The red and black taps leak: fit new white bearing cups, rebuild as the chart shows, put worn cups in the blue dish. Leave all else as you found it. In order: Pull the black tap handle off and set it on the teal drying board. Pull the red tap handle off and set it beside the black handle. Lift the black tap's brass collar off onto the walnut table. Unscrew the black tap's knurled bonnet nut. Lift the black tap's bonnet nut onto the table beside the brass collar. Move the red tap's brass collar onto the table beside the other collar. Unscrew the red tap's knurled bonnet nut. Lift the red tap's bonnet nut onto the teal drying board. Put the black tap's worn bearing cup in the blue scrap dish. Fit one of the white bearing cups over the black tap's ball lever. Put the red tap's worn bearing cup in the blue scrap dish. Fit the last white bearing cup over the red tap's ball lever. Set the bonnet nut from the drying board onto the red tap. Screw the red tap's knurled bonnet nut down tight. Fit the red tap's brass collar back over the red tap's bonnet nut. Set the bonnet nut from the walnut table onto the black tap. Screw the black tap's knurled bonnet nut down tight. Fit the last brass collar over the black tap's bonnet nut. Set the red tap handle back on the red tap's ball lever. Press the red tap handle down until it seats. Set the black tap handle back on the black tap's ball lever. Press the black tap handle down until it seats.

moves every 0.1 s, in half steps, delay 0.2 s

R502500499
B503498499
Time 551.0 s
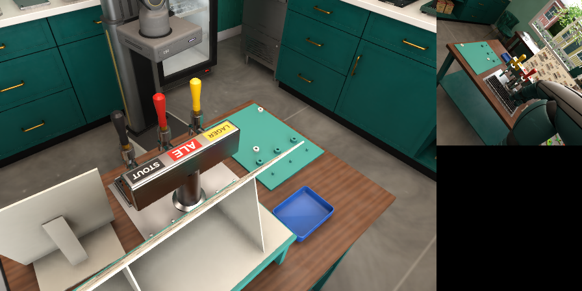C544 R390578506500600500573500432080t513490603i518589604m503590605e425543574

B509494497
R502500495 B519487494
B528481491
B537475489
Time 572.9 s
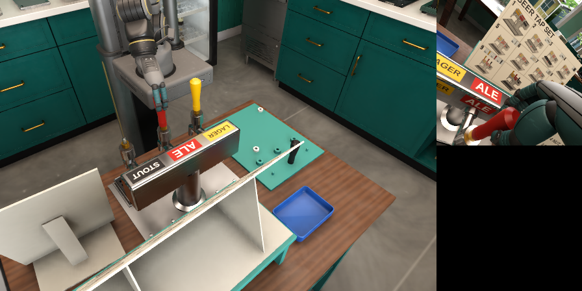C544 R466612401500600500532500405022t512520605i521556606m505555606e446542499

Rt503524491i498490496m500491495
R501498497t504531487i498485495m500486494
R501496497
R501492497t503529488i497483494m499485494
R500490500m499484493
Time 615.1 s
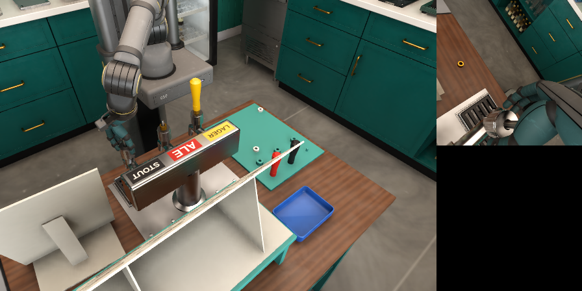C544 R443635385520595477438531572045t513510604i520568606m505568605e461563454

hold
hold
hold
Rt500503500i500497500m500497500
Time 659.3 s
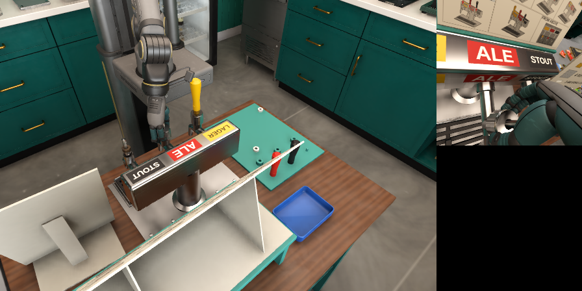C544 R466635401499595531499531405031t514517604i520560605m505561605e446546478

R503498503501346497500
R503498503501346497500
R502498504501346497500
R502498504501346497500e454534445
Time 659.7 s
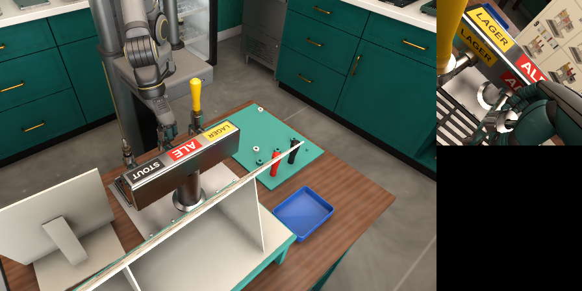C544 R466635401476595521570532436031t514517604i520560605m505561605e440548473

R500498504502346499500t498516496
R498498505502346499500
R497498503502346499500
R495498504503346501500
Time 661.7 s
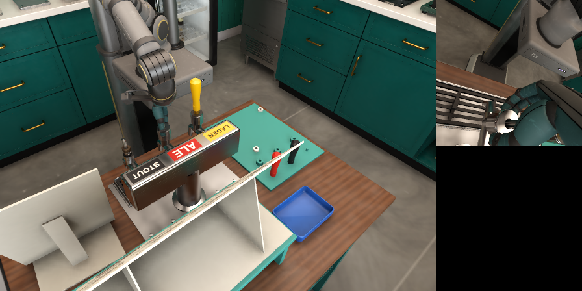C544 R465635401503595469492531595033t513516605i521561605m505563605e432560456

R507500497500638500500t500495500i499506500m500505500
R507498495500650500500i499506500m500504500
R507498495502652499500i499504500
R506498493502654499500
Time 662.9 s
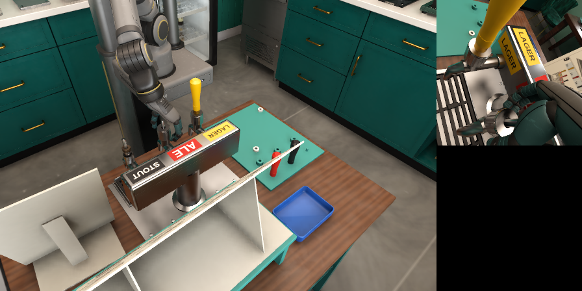C544 R466635401474595519576532443045t513511605i520568605m505568606e440548473

R494498496497654499500
R494498496497654499500
R493498499498654501500
R494498500498654501500
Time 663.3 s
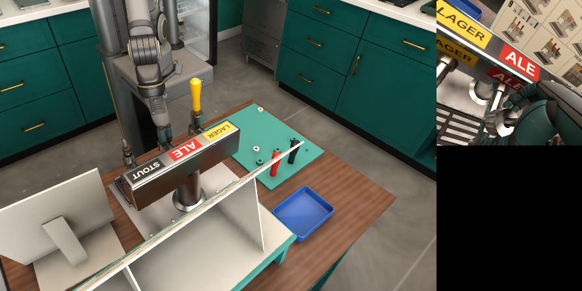C544 R465635401500595532499532405045t513511605i520568605m505568606e446546478

R492498501499656503500e518508482
R493500503499656503500
R495500504499656503500
R496500506499656503500
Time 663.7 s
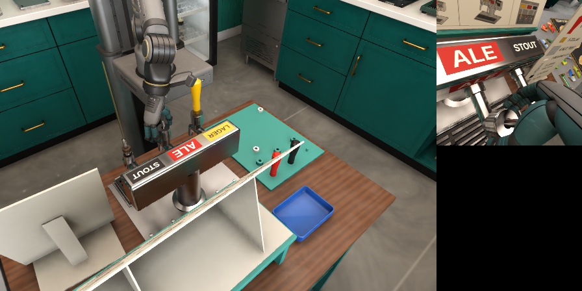C544 R465635401522595524436532431045t513511605i520568605m505568606e450547476

R499500507501654502500
R500500506501654502500
R500500506501654502500
R503500507501646502500
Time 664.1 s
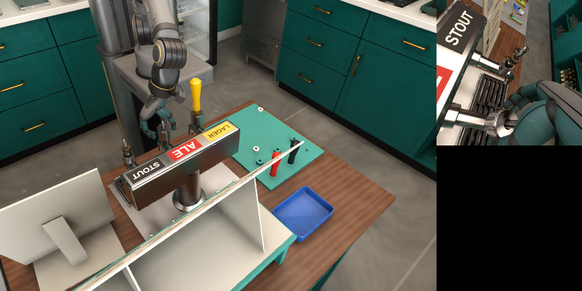C544 R465635401531595496406532512045t513511605i520568605m505568606e453550470

R502500506501608502500
hold
R500500500500526500500
hold
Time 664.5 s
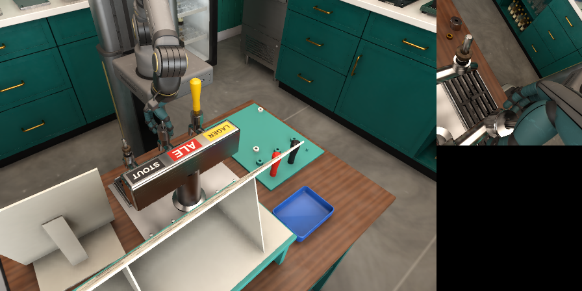C544 R465635401522595479433531567045t513511605i520568605m505568606e455553466

hold
hold
R500498500500498500500t500504500i500497500m500497500
R501498502500494500500t500506500i500495500m500495500
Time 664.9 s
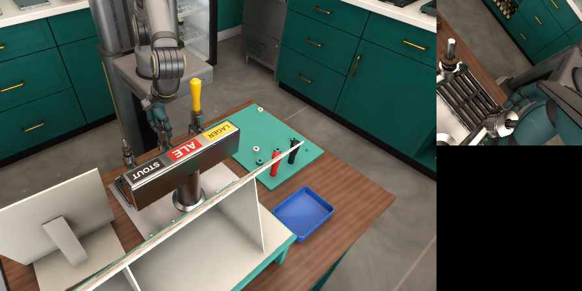C544 R465635401521595477435531569045t513511605i520568605m505568606e455553465

R501498502500492500500m500495500
R500500500500486500500t500505500i500495500m500494500
R499500498500472500500t499499500i500495500m500494500
R499500498500452500500i500494500m500494500
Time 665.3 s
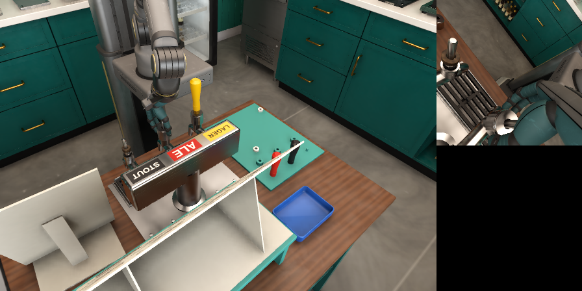C544 R465635402522595478433531567036t513515605i520563606m505563606e455552466

R498500496500418500500t499501500i500499500m500499500
R499500492500386500500t500509498i500497499m500497498
R498500490500362500500t501516497i500495499m500495498e479480534
R500498489498352501500t501517496i499491498m500492497e476478538
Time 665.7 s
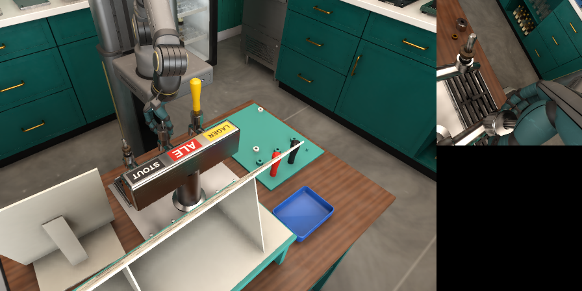C544 R465635402529595488413531538034t513515605i520562606m505561606e454551468

R501498491498348501500m500491497
R503498490498346501500t501513497
R505498491500346500500t501511498i499494499m500492498
R506498493500346500500
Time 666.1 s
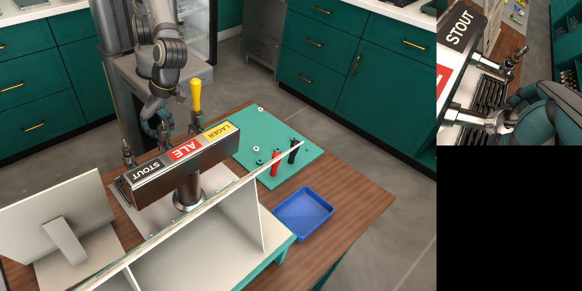C544 R465635401529595512413531462032t513516604i520561605m505561605e451548474

R507498495500346500500
R507498497500346500500m501493498
R508498499498346501500
R508498499498346501500
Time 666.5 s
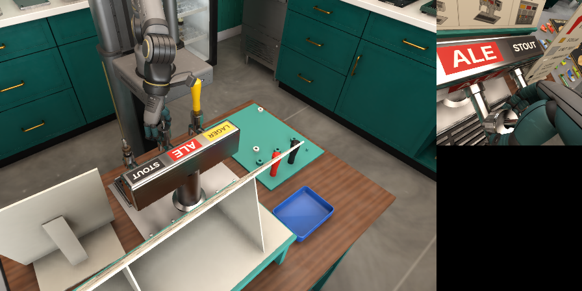C544 R465635401510595530470532410032t513516604i520561605m505561605e448546478

R507498501500346500500t501513498i499492499m500492498
R508498503500346500500t501514497i499491498m500491497e458514470
R506498504500344500500t500511499i500493499m500492498
R504498505499344498500t500511498
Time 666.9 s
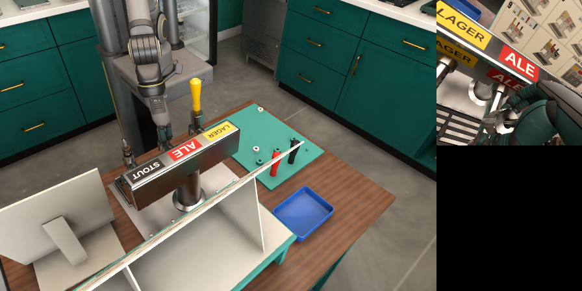C544 R466635401481595525555532422032t513517604i520561605m505561605e443546476

R503498507501344497500
R503498507502346499500
R501500508500346500500
R499500507500346500500t501511498
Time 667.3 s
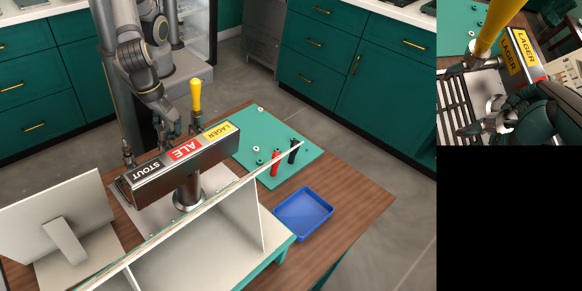C544 R466635401470595507593531480032t512516605i521561606m505561606e436550469

R497498508500346500500
R494498507500346500500
R493500505500346500500
R493500503500346500500
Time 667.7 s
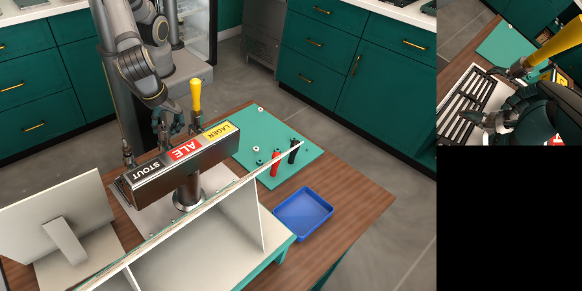C544 R466635402477595479571531563032t513516605i521561606m505561606e433556462

R492500501501346502500
R491498499501354502500
R493498499501394502500e499510487
Rt501512498
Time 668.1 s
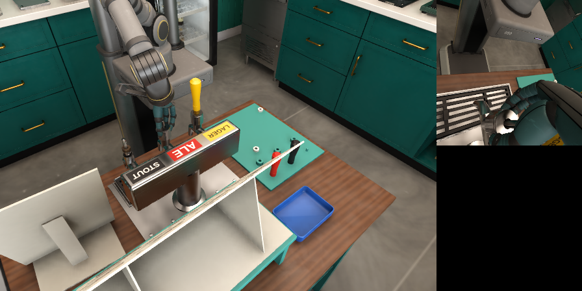C544 R466635402497595469510531595031t513516605i521561606m505560606e433559457

R499500498500474500500t501514497i498492498m500492497
Rt501512498i498493499m500493498
Rt502513497i498492498m500492497
Rt502515497i499491498m500491497
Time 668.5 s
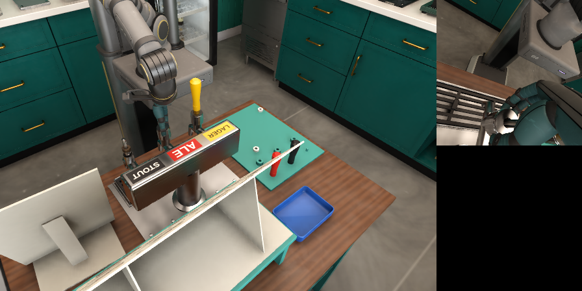C544 R465635402505595470485530594031t512517604i520561606m505560606e433560456

R500500500498502501500t501509498i499494498m500494498
R500500500498506501500t500503500i500498500m500498500
R500500500500512500500t500499500i500501500m500501500
R501500497500526500500t500499500i500502500m500502500
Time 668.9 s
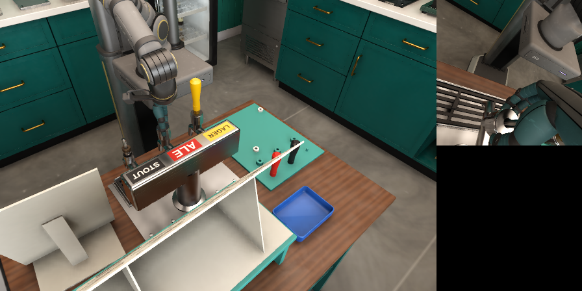C544 R465635402505595470485531594032t512516604i520561605m505560606e433560457

R504500498500546500500t500498500i500502500m500503500
R506500498500580500500t500498500i500503500m500503500
R506500498500610500500t500494500i500506500m500506500
R506498498500630500500t500496500
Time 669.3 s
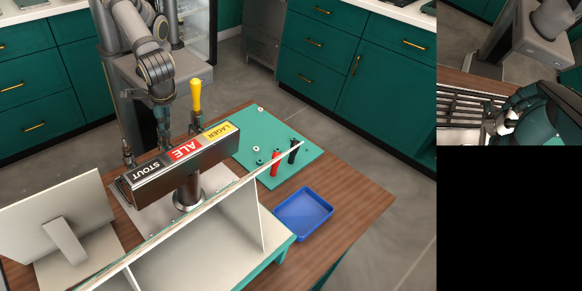C544 R466635402496595469513531594038t512514605i520564606m505564606e433560457

R506498498500640500500
R507498495499642498500i500501500
R506498493501644497500t501500500
R503498492500644496500m501500500
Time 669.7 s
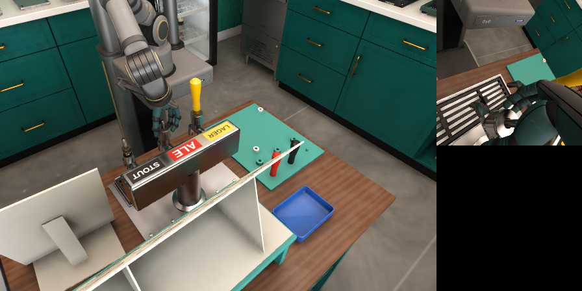C544 R466635402477595478567532567045t512510605i520568605m505568606e433557460

R501498491503646490500
R497498493500646483500
R495498493496644474500
R494498496490644470500
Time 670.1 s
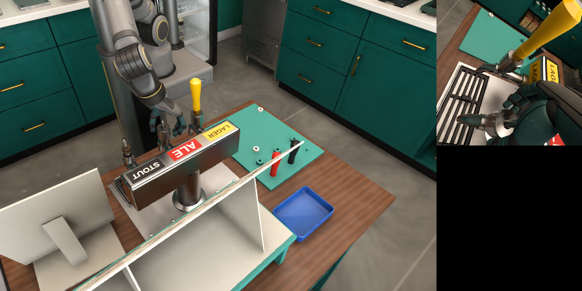C544 R466635401472596500596528498045t513510605i520568606m506568606e434551468

R492496497484642470500
R493498499479636474500
R491498499477626479500
R494498500479600485500
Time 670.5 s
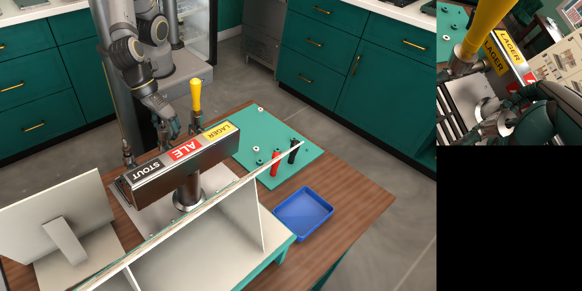C544 R466634401491599507569511429045t513510605i520568606m506568606e440545481

R497498499485564491500
hold
hold
R500500500
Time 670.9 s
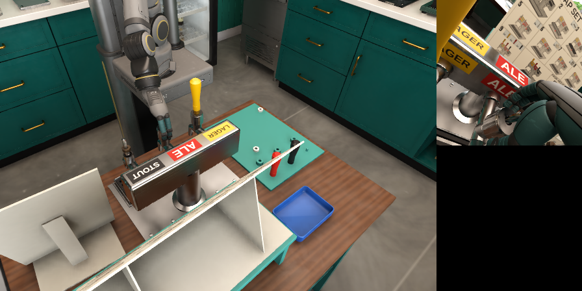C544 R466634401500600500532500405045t513510605i520568606m506568606e445543488

hold
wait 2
R502500499500498500500t500505500i500495500m500494500
R504500498500496500500
R504500498500492500500t500505500i500495500m500494500
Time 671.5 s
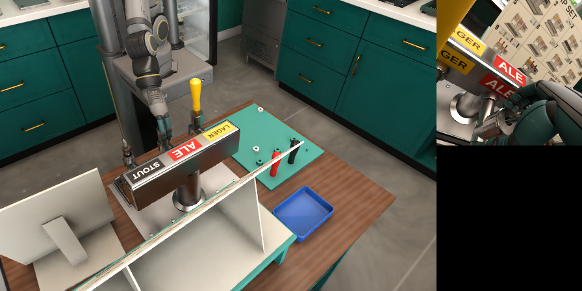C544 R466634401500600500531500405045t513510605i520568606m506568606e445543489

R501500497500488500500t500504500i500494500m500494500
R499500498502472499500t500504500i500494500m500494500
R500500500500454500500t500499500i500494500m500494500
R502500499500428500500i500494500m500499499
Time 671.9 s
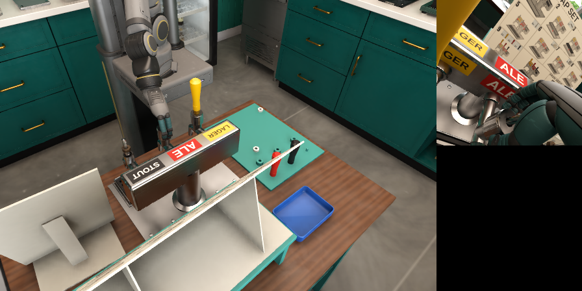C544 R466634401500600500538500407032t513515605i520560606m506560606e444543488

R502500499500408500500t500503500i500498500m500497499e448516452
R502500499499392498500t500511498i499496499m499495498
R500498500499384498500t501517497i499494498m499492498
R499498498499382498500t501518496i499492497m499491497
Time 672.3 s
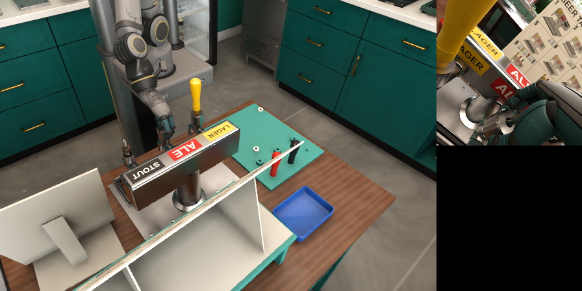C544 R466634401499600500568501427031t513514605i520558606m506559606e438545482

R499498498500388500500t501518496i499491498m500490497
R499498498500418500500i499492498
R499496498
R500494500
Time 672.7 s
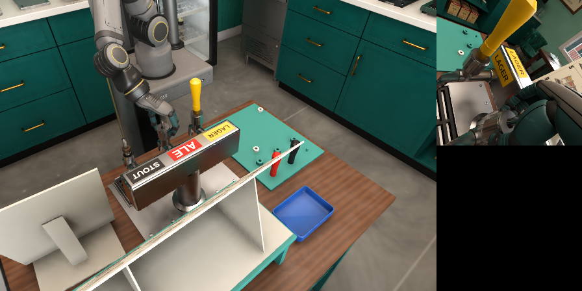C544 R466634401500600500598500481028t513516605i520556605m505557605e429551470

R500494500
R500494500t500515497i499494498m500492497
Rt500513498i499495499m500493498
hold
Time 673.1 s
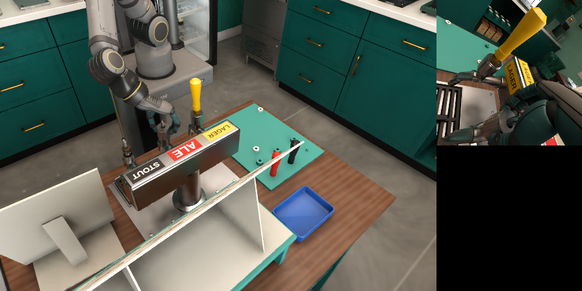C544 R466633401500600500600500494028t513516605i520556605m506557606e429552469

hold
hold
R502486499
R502470499
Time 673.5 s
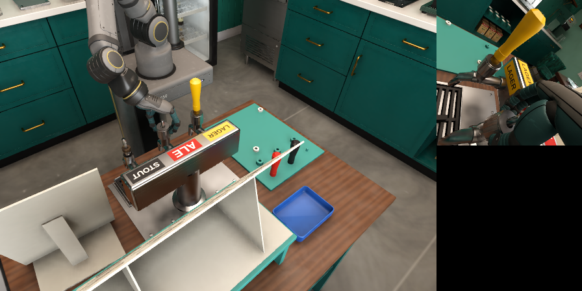C544 R466633401500600500600500494029t513516605i520557605m506558606e429552469

R502452499
R500440500
R500436500t500515497i499494498m499492497
R502434499t500517496i499493498m499491496
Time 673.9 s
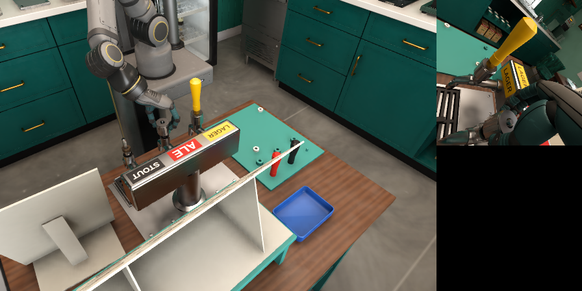C544 R466627401500600500600500494029t513516605i520557605m506558606e430550471

R510434498t501518496i499492498m499490496
R524434497
R555436497502502499500
R586440500500504500500
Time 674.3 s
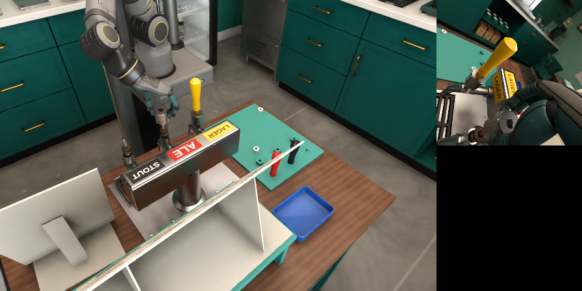C544 R467617401500600500600500494028t513516605i520556605m505557605e433549474

R613454508500506500500
R629472519500510500500
R635492530500510500500
R634510538500512500500
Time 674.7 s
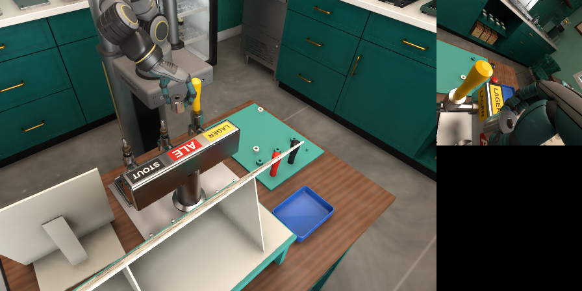C544 R483609402500600500600500491028t513516605i520556605m505557605e437547475

R631528546499510498500
R627540552499512498500
R620554557499512498500
R615562559500512500500
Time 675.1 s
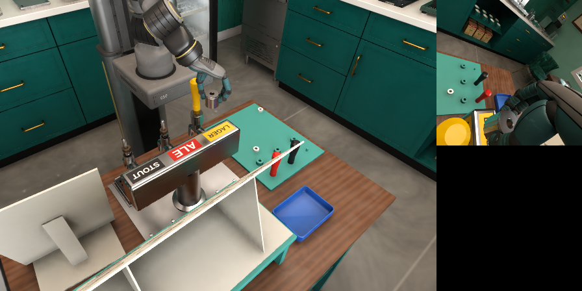C544 R506613409500600500599500484028t513516605i520556605m505557605e443546477

R609570562500510500500
R605576561499510498500
R599582563499510498500
R595588563499512498500
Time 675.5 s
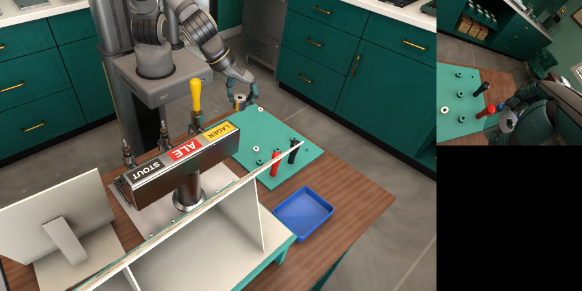C544 R522622417499600500598501479028t513516605i520556605m505557605e448547475

R589592565499512498500
R585596565500512500500
R580602565500510500500
R576606564500510500500
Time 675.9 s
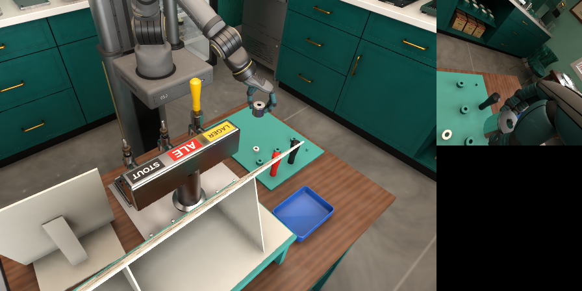C544 R538639429500600500596500472028t513516605i520556605m505557605e455550470

R570610562499510498500
R563612559497510499500
R553614552497508499500
R544614545498506501500
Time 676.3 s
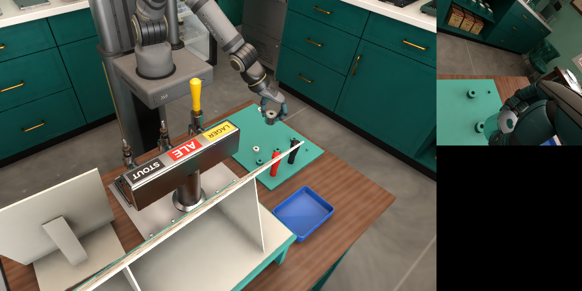C544 R549656438500600501594500467028t513516605i520556605m505557605e469555468

R529606529
R516594517500504500500
R505572507
R501552502
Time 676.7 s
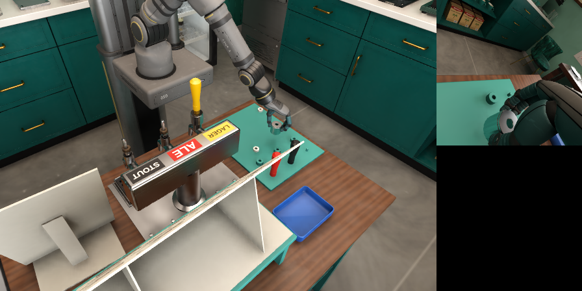C544 R554670443500600500593500465028t513516605i520556605m505557605e482563467

R498530501
hold
hold
hold
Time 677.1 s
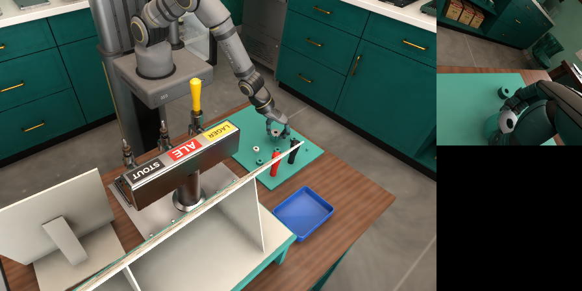C544 R554677444500600500593500464028t513516605i520556605m505557605e484568465

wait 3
R500500500500498500500t500509498i499496499m500495498
Rt500499500i500499500m500499500
Ri500501500m500501500
R499498498t500499500i500502500m500502500
Rt500499500i500503500m500503500
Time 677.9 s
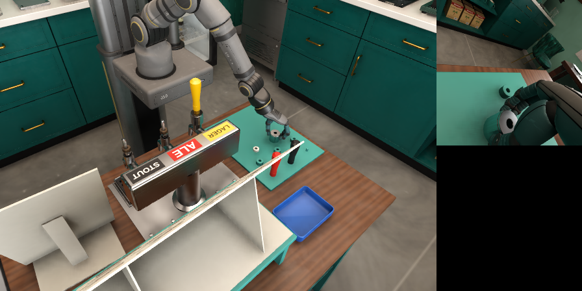C544 R554678444500600500593500464031t512514605i520557605m505558606e484568465

R499496498t500498500i500503500m500503500
R499484498t500494500i500509500m500508500
R499466498500502500500t500496500
R495440493500504500500t500499500
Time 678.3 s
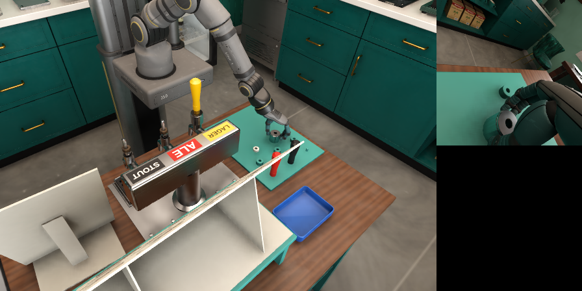C544 R554677444500600500593500464037t512512605i520561606m505562606e484568465

R488418486500506500500t500502500
R475398471500508500500
R460388456500512500500
R447384444500516500500
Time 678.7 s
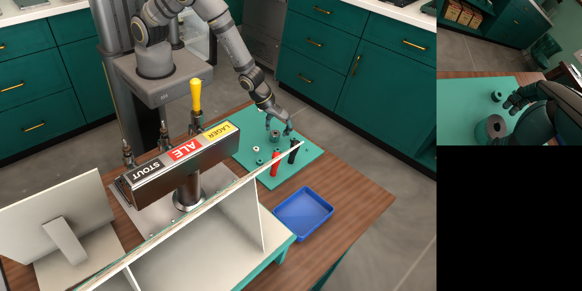C544 R553666442500600500592500462044t513511605i520567605m505567606e480561469

R436388438501520502500
R430392433501524502500
R425396431501526502500
R418402430500526500500
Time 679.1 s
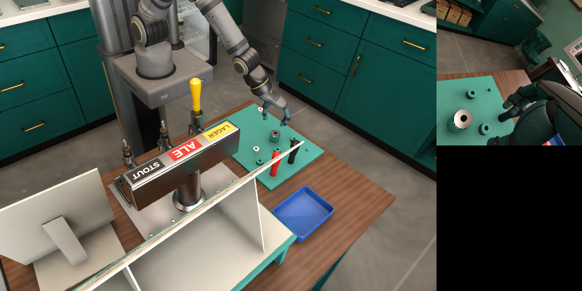C544 R546650434500600500589500454043t513511605i520567605m505567606e469551475

R413406429500526500500
R409412429500526500500
R405414431501526502500
R401420430501526502500
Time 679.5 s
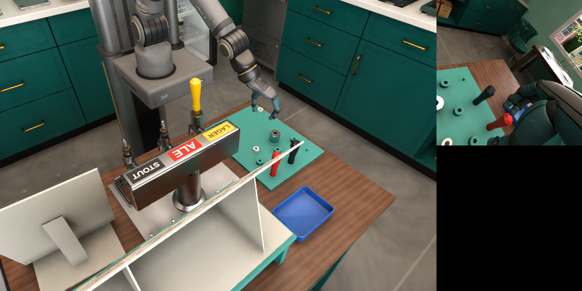C544 R531633422500600500581500441043t513511605i520567605m505567606e459546482

R397424432501526502500
R392430431500526500500
R389434433500526500500
R383440435498526501500
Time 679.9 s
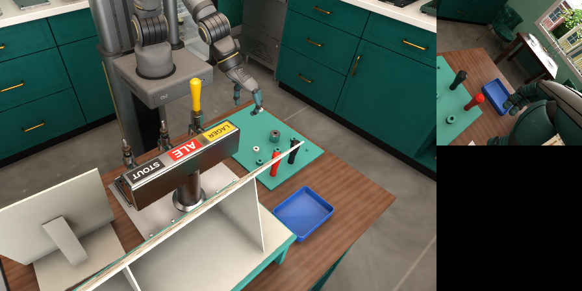C544 R517622413500600500573500431043t513511605i520567605m505567606e453544487

R379446437498526501500
R376452438501526502500
R374460439501526502500
R371468442501526502500
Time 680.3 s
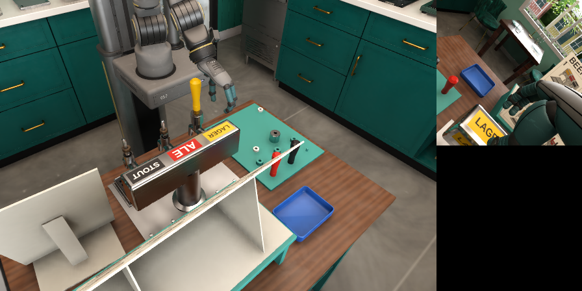C544 R499613403500600499562499422043t513511605i520567605m505567606e449543490

R368476446500526500500
R365486449500526500500
R364496452500526500500
R364510456500524500500
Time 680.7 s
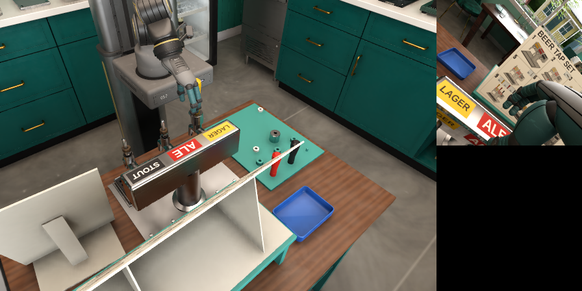C544 R476607393500600500549500413043t513511605i520567605m505567606e447543489

R366526462501522502500
R375546469499520503500
R392564473499516503500
R422580482498512501500
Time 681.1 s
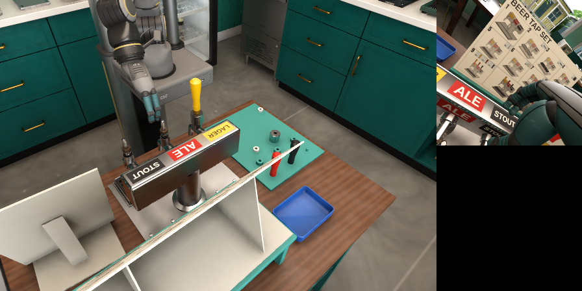C544 R455610387500600500538500407043t513511605i520567605m505567606e446544485

R452590489500508500500
R477592496
R491586499
R498570501
